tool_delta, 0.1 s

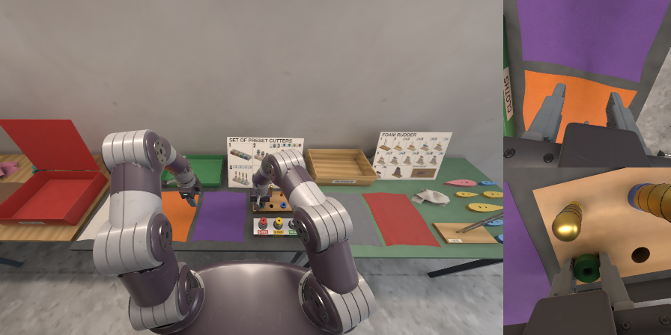R 41 791 444, 0 100 1, 100 0 0, 31. L -258 669 409, 1 100 0, -1 0 -100, 52. Base. Head 0 48. Camera 838, 0 74 67, 100 0 0

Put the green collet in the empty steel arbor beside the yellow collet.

R500500485500500500469 L500500500500500500500
